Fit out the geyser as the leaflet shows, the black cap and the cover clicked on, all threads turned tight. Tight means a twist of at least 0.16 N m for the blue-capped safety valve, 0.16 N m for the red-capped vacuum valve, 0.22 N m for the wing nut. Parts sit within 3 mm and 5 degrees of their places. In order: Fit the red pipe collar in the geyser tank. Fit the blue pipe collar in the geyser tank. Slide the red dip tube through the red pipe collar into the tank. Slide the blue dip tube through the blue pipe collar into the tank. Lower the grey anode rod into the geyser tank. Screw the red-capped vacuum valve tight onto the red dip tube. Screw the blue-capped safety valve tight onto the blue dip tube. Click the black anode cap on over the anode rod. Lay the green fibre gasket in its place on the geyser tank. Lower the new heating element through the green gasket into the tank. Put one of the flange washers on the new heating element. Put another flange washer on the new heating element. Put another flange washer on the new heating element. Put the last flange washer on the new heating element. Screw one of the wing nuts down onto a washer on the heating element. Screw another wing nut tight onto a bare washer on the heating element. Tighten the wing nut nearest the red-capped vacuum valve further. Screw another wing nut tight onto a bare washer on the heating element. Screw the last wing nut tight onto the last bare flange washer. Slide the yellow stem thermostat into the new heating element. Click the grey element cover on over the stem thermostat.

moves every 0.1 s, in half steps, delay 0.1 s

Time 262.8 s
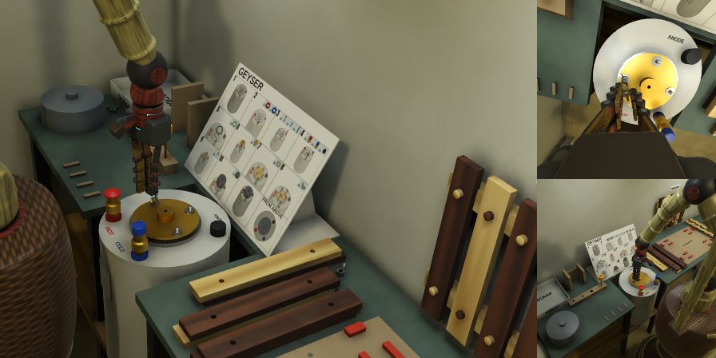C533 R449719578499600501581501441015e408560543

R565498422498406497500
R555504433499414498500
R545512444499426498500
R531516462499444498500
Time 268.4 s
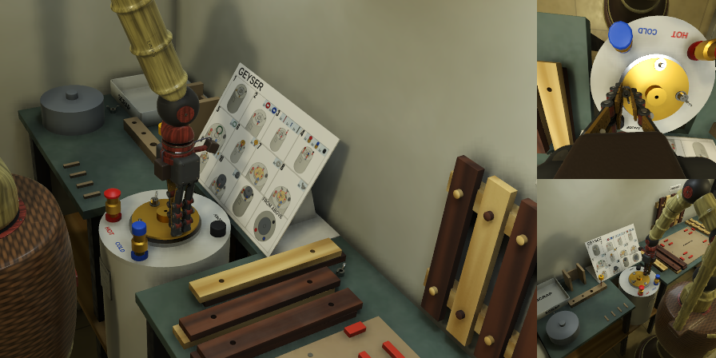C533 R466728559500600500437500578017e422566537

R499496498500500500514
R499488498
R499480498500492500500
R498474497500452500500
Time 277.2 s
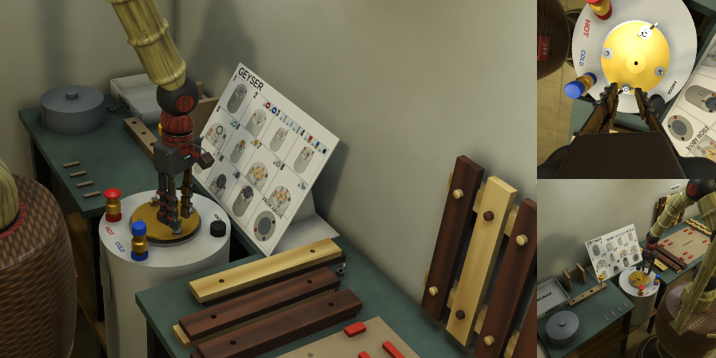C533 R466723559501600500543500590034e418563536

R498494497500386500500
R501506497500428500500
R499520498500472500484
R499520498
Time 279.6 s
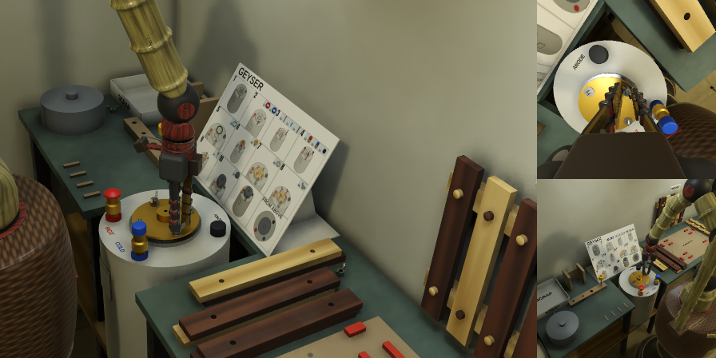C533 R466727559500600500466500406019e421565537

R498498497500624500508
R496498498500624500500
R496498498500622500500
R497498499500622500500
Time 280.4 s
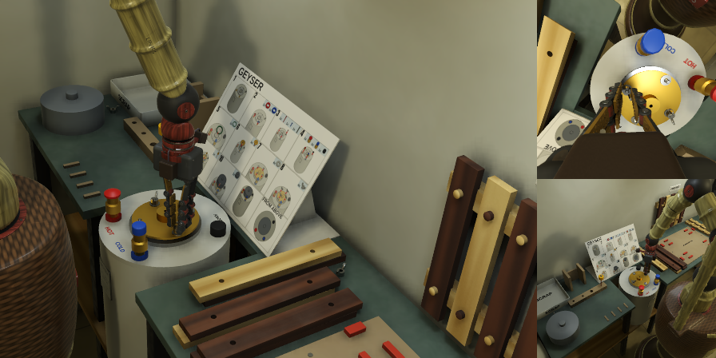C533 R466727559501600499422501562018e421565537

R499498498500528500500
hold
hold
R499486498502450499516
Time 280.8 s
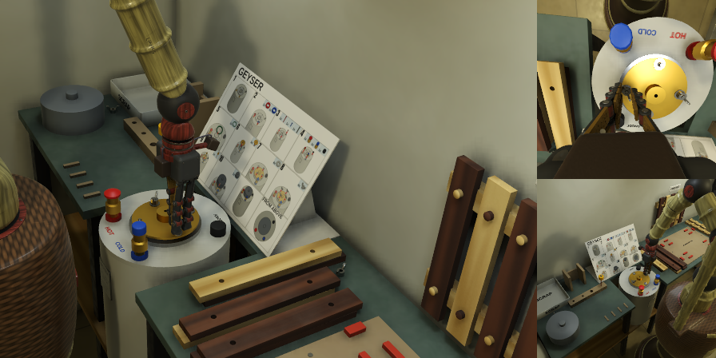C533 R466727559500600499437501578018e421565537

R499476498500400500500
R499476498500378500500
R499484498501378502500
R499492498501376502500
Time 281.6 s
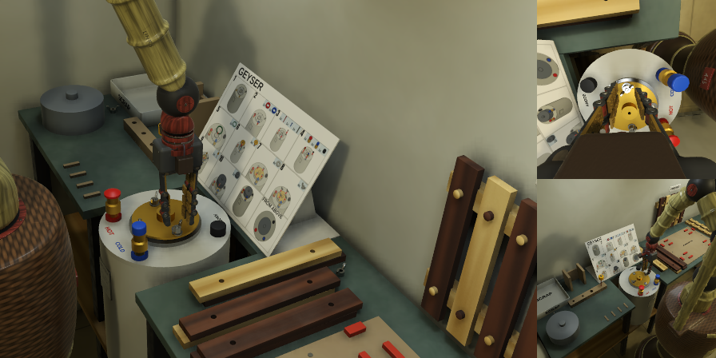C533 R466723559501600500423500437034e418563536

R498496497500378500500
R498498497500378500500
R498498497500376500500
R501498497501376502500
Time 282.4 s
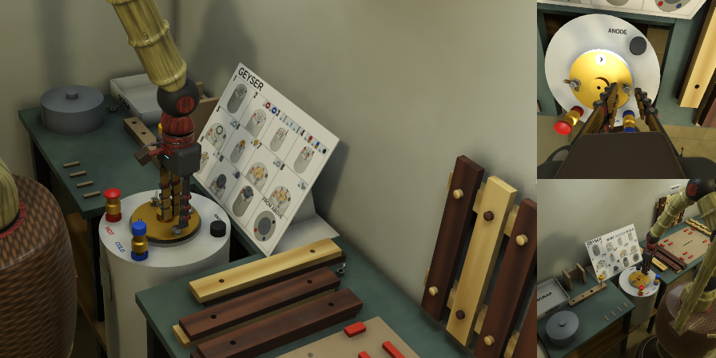C533 R466723559500600500579500438034e419563536

R501496497500376500500
R499498498500376500500
R499498498500378500500
R499498498500378500500
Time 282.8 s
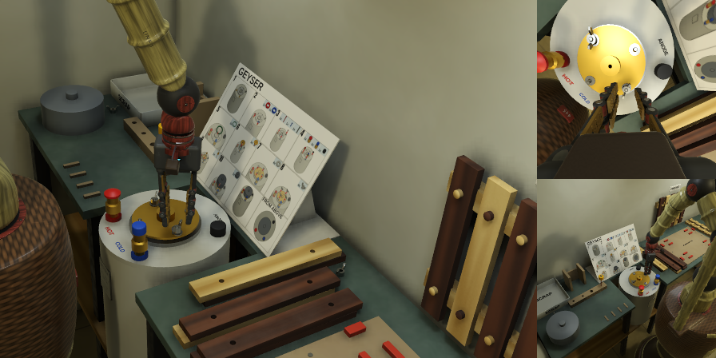C533 R466723559500600500599500512034e419563536

R499496498500376500500
R498496497500376500500
R500496496501376502500
R501494497501376502500
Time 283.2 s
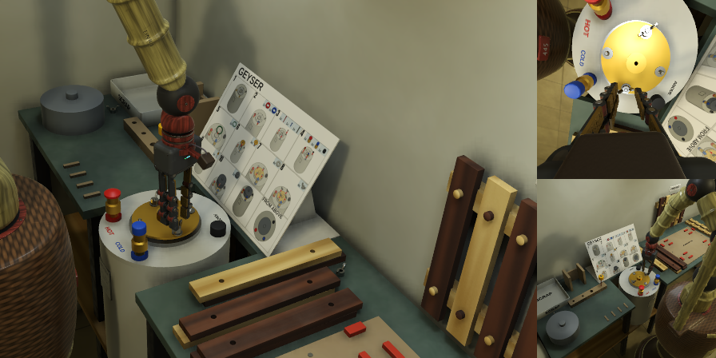C533 R465723559500600499553500585034e419563536

R499494498502386499500
R499506498502428499500
R498518497500472500484
R498520497
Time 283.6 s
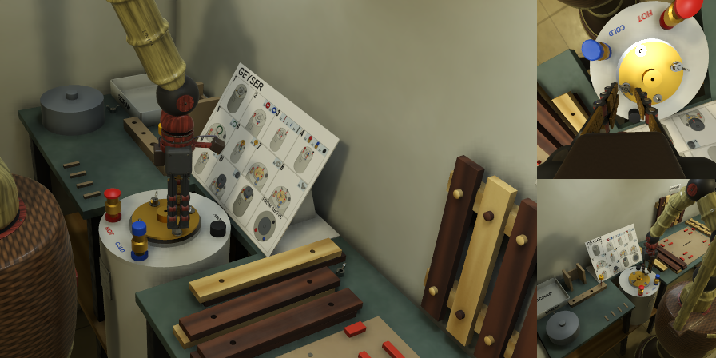C533 R465724559500600500478500598034e420564536

R499514498500508500500
R499506498500550500500
R499500498502596499500
R500498500501620497500
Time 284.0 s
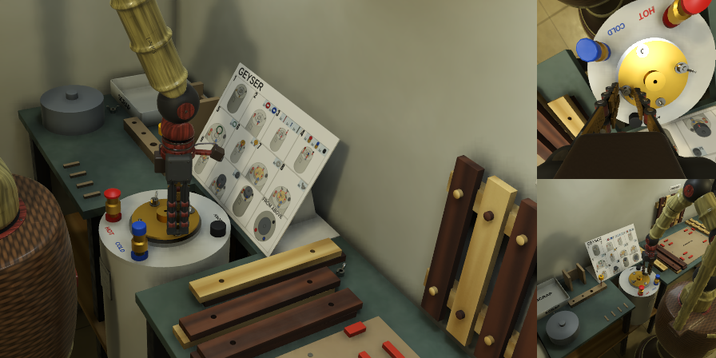C533 R465727559500600499501501600024e422565537

R504498502501624497500
R503498501500624500500
R503498501500626500500
R502498499502626499500
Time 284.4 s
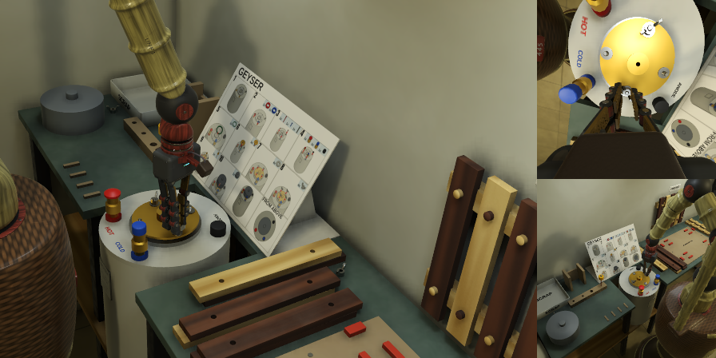C533 R465727559500600500578500562018e422565537

R502498499501624497500
R502498499499624498500
R502498499500626500500
R501498497502626499500
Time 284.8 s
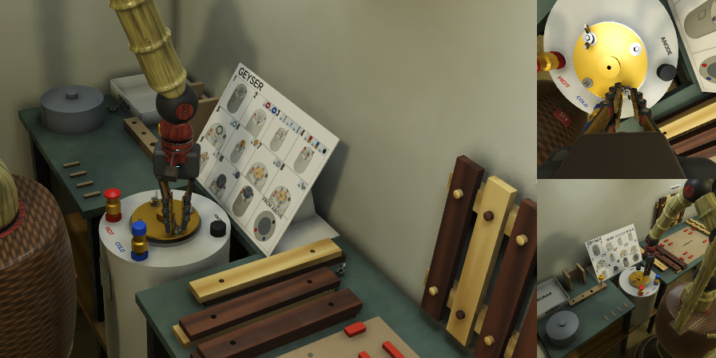C533 R465727559500600499598500478018e422565537

R501498497502626499500
R501498497502624499500
R501498497500624500500
R499498498500624500500
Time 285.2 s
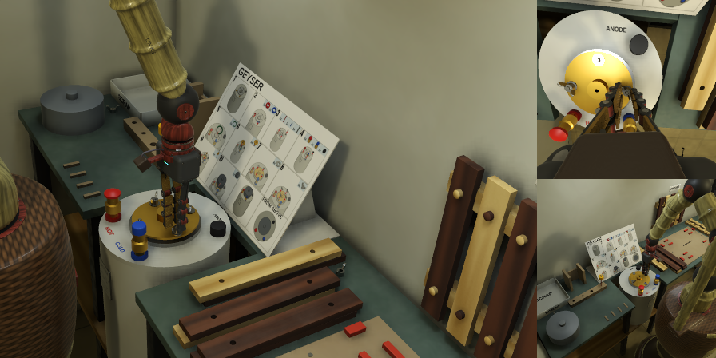C533 R466727559500600500543500410018e422565537

R498498497499624498500
R498498497501624497500
R498498497502624499500
R498498497502624499500
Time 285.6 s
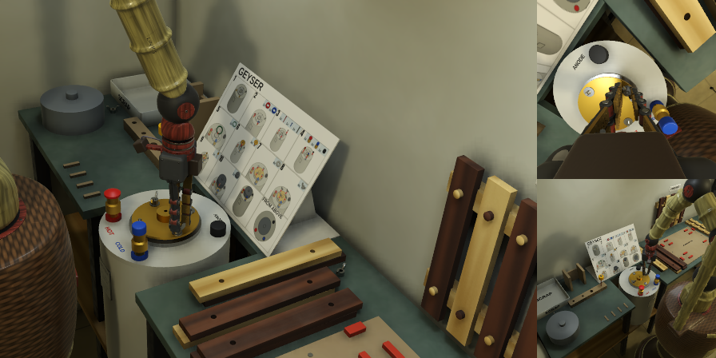C533 R466727559501600499466500406018e421565537

R496498498500624500500
R496498498500624500500
R496498498500622500500
R496498498500622500500
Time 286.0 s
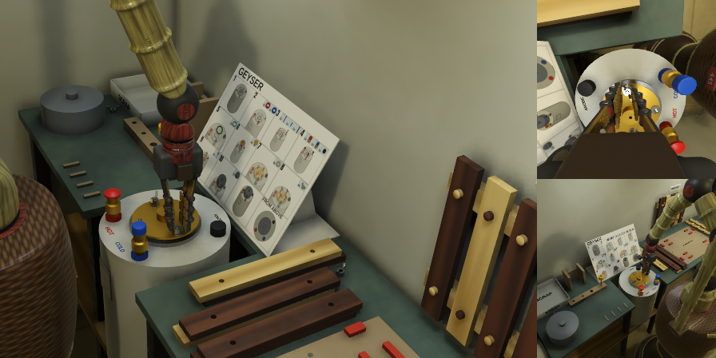C533 R466727559501600500405500468018e421565537

R497498499500624500500
R497498499500624500500
R497498499500616500500
R497498499500574500500
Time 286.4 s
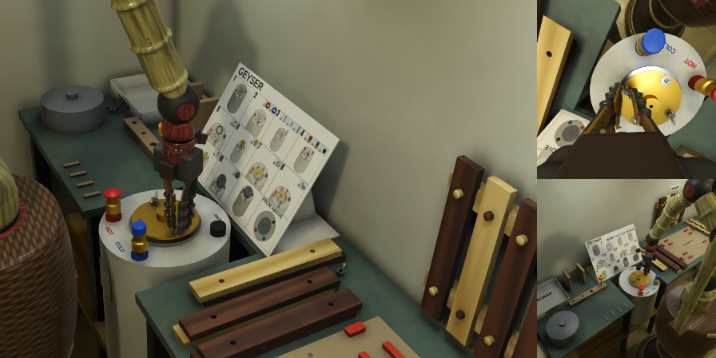C533 R466727559500600500416500554018e421565537

R497496499500528500500
hold
hold
R499486498502450499516
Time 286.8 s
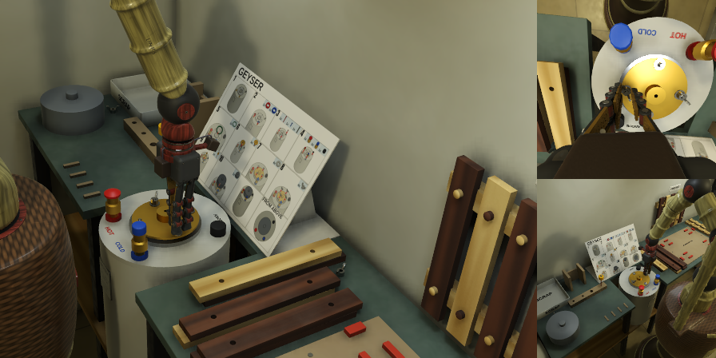C533 R466727559500600499438501578018e421566537

R499476498502402499500
R499476498500380500500
R499484498500378500500
R502492499501376502500
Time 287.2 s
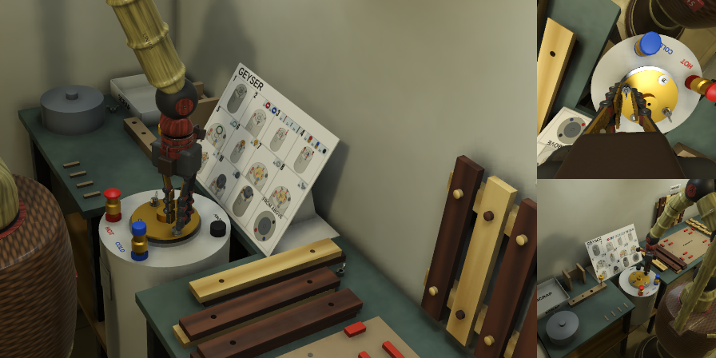C533 R465723559501600500403501522019e418563536

R501496497499376503500
R501498497500378500500
R499498498500378500500
R498496497500378500500
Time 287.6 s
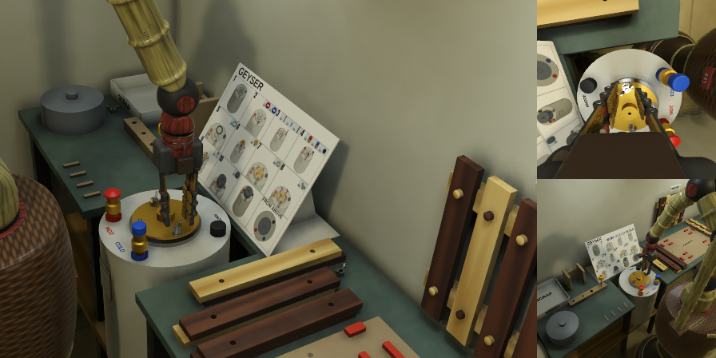C533 R466723559500600500415500447034e419563536

R498496497500378500500
R499498498501378502500
R499498498501378502500
R501494497500378500500
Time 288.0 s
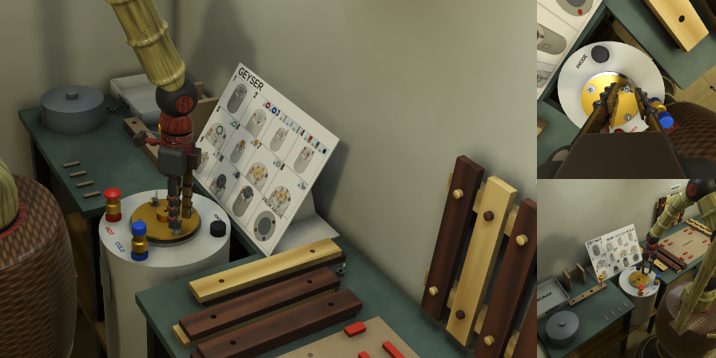C533 R465723559500600500499500400034e419563536

R501494497500386500500
R498506497500426500500
R498520497500472500478
R499524498
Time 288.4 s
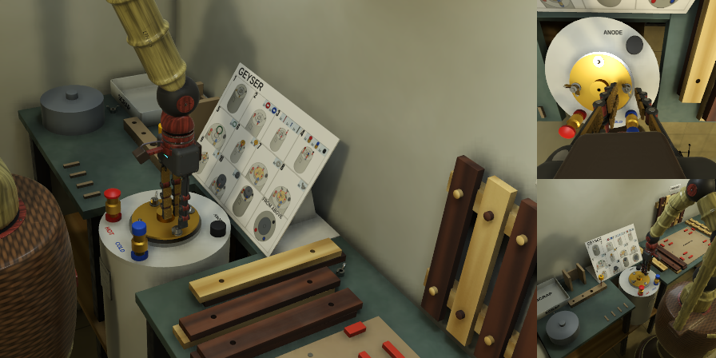C533 R466723559500600500559500419034e419563536

R500522500
R499512498
R498502497500508500500
R498496497500548500500
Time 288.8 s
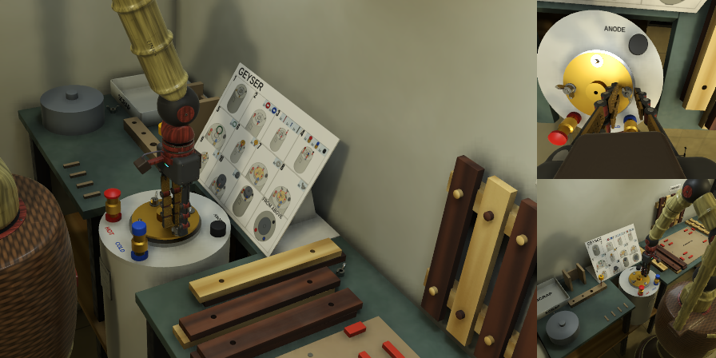C533 R466728559500600500560500420024e422566538

R498496497502592499500
R499496498502616499500
R499496498500622500500
R500496500500620500496
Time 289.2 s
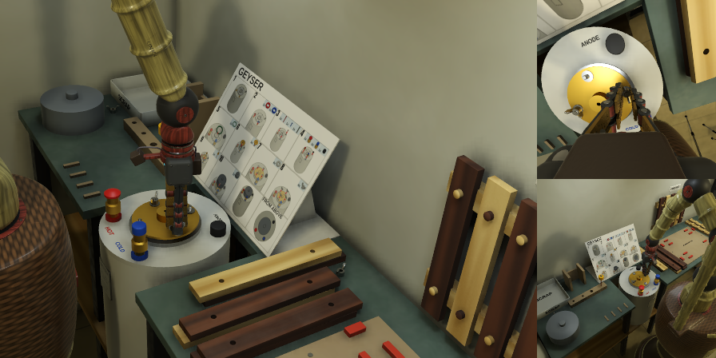C533 R466728559501600500510500400015e422566538

R498496501500620500500
R500496500501620497500
R500496500501620497500
R500496500501620497500
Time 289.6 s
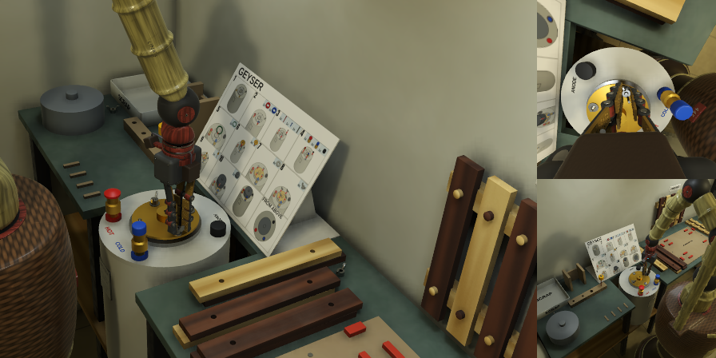C533 R465729559500600499423500437015e422566538

R500496500502614499500
R500496500502582499500
R500496500501546497500
R500496500501522497500
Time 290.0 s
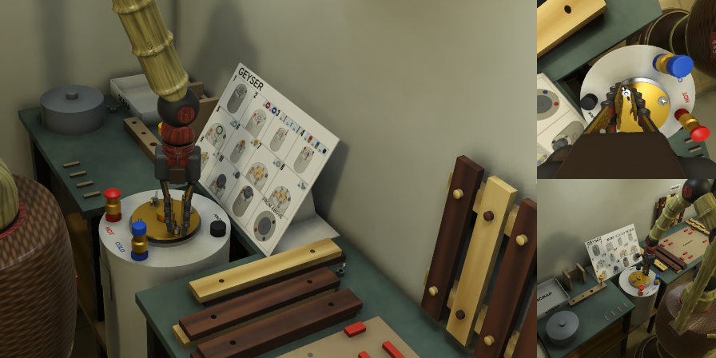C533 R465729559500600500400500496015e422566538

hold
hold
R499496498500500500510
R499496498500500500508
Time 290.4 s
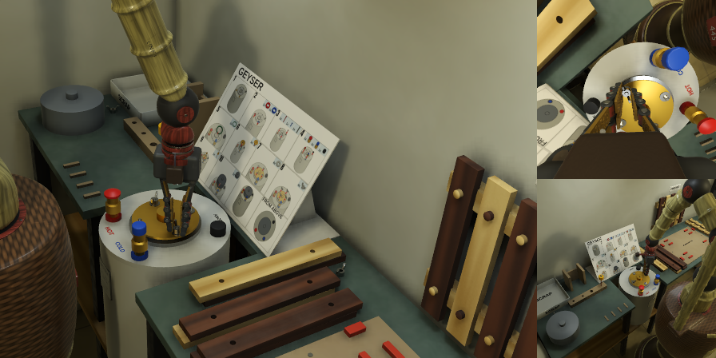C533 R465729559500600500400500505015e422566538

hold
hold
hold
R499496498
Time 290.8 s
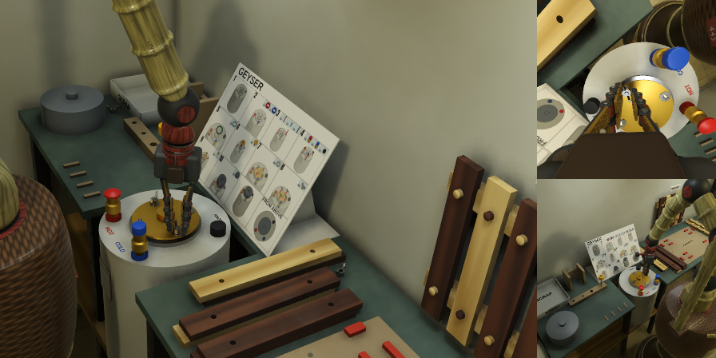C533 R466728559500600499400500505022e422566538

hold
hold
hold
R498480497
R497462499500494500500
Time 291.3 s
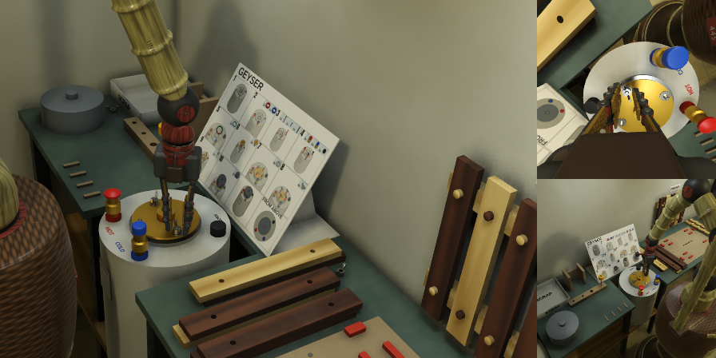C533 R466728559500600499400500505023e421566537

R494456506502466499500
R488464515500434500507
R484474524500418500500
R482484528500414500500
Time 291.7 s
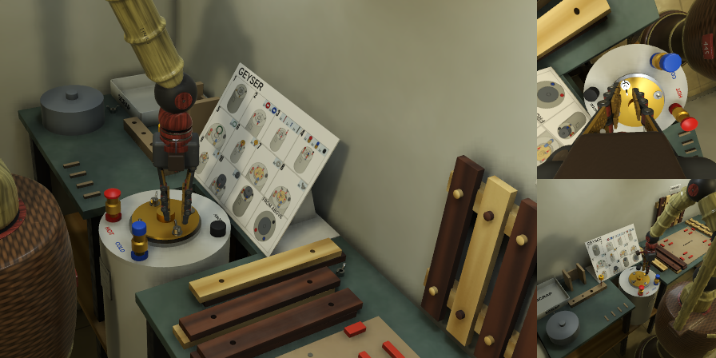C533 R464720561501600500404501474023e415561536

R478490530501414502500
R478494533501412502500
R476496534501412502500
R476496534500414500500
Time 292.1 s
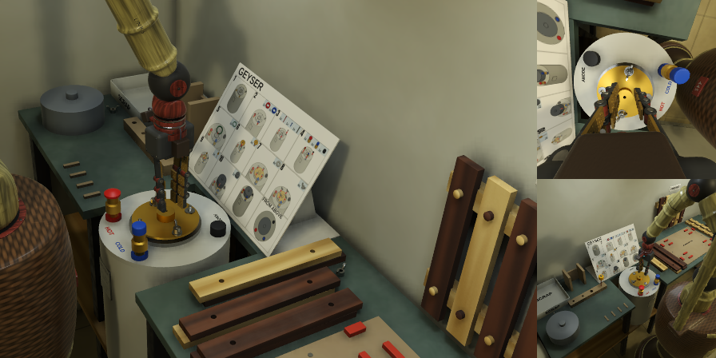C533 R460719568501600500432500427030e413561538

R476496534500414500500
R476498534501412502500
R476500534501412502500
R479500534501414502500
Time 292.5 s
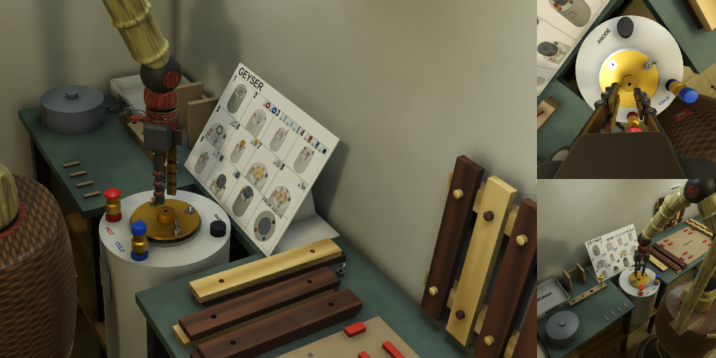C533 R455719575501600499489500401030e411561542

R478504533501414502500
R480510529501416502500
R485524521502428499500
R490534514502446499500
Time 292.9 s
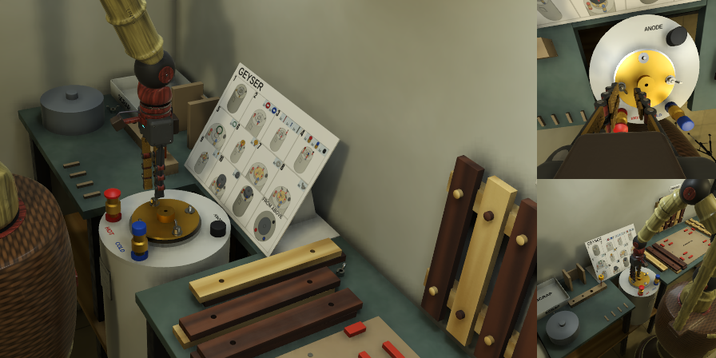C533 R451721584500600499555499417030e411563547

R493534504501472502500
R497528499501490502482
R500514496
hold
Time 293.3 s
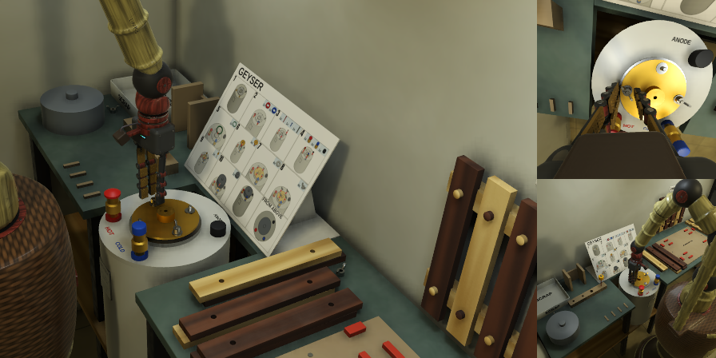C533 R450728585500600500570500429030e414566551

R498496497
hold
hold
hold
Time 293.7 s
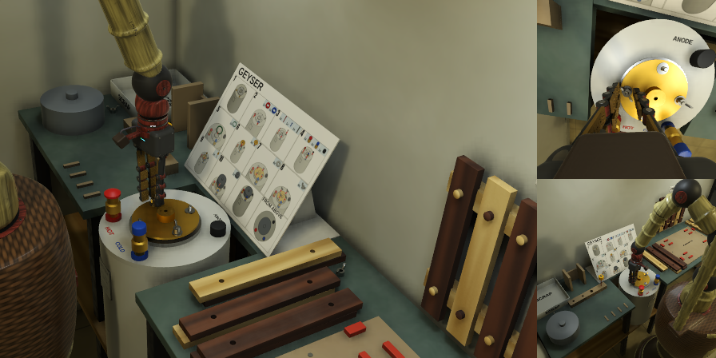C533 R449728585500600500570500429020e414567551

hold
hold
hold
R497496499500502500496
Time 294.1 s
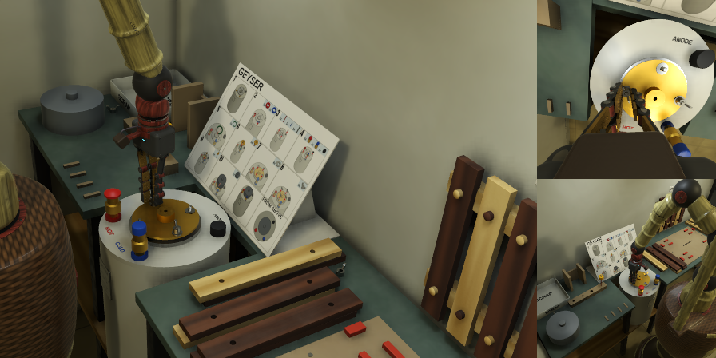C533 R450729585500600500570500429015e414567551

hold
hold
hold
hold
